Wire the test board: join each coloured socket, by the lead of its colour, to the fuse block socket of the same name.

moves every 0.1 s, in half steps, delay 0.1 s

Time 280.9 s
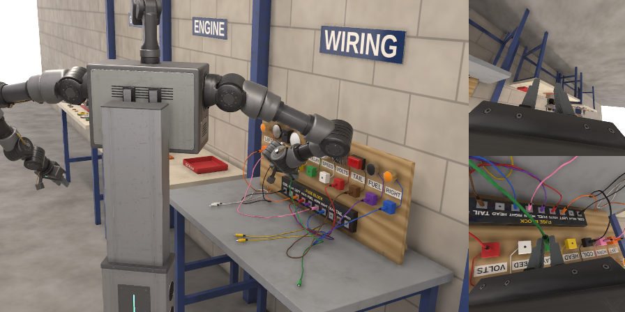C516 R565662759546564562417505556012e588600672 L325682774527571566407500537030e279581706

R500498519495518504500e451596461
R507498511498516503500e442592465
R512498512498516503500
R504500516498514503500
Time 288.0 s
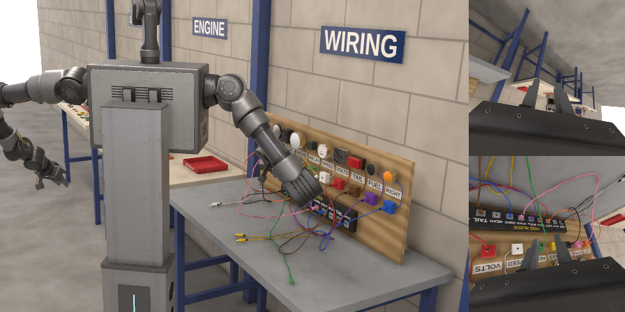C516 R549658745528566570407501536030e557630636 L325682774527570566407500537030e279581706

R487554467499460502500e502460445
R492560470496460502500e508464463
R497564470495460501500
R502562473495464501500
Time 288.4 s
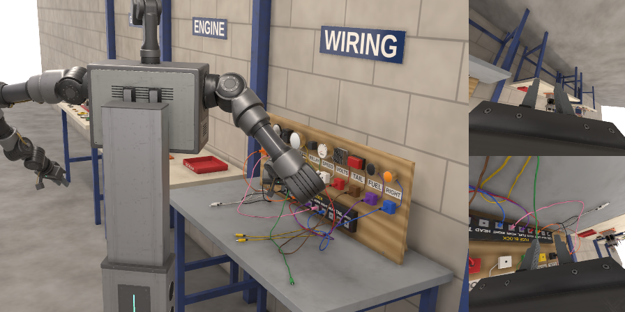C516 R547669738507567574400500510030e556623624 L325682774527570566407500537030e279581705

R504558477495468501500
R505548484495476501500
R505534491495482501500
R503520495
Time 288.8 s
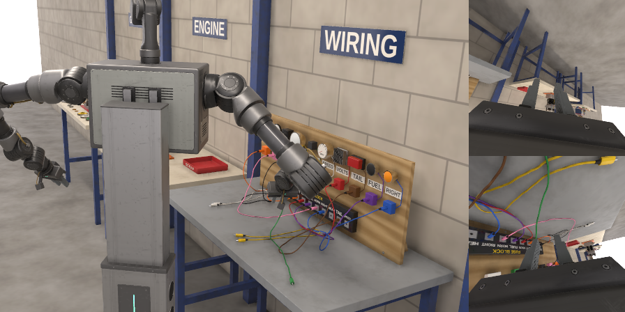C516 R548680734492570571401500490030e560618623 L325682774527570566407500538030e279581706

R501506498498496499500
hold
hold
R500500500
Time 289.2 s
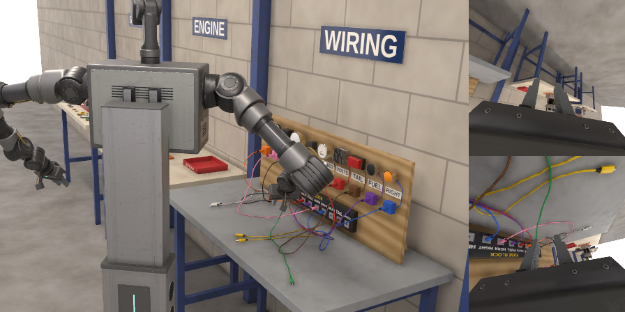C516 R548682734490571570401500487030e562618624 L325682774527570566407500537030e279581706

R502500501500500500494
R502492508500502500500
R503480518500504500500
R506464534500508500500
R509450552503512499500
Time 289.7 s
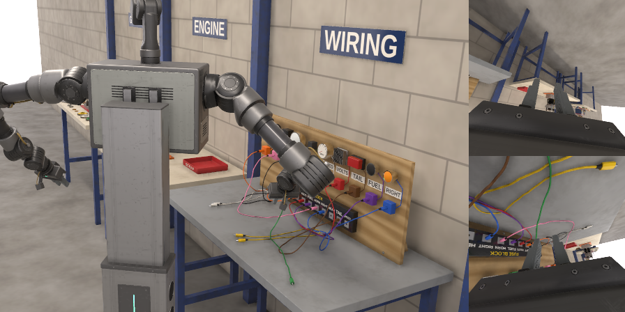C516 R548680735491571570401500488024e563618625 L325682774527570566407500537030e279581706

R512444573503518499500
R514446590503522499500
R516454603501528498500
R513464608500530500500
